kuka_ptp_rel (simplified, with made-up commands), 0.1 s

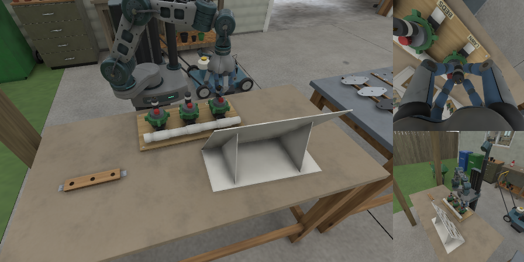R joints 41 -109 24 81 -1 74 -20, 347 284 156, 0 0 -100, 3 100 0, 36, tips 0 -27 157, 27 0 158, 0 27 157, -28 0 158. Torso joints 583. Base. Camera 1021 -12 647, -67 19 -72, 28 96 -1

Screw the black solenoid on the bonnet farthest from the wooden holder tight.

PTP_REL {A1 -0.63, A2 0.54, A3 -0.75, A4 0.99, A5 -0.12, A6 -0.23, A7 -11.83}
GRIP(36.1)
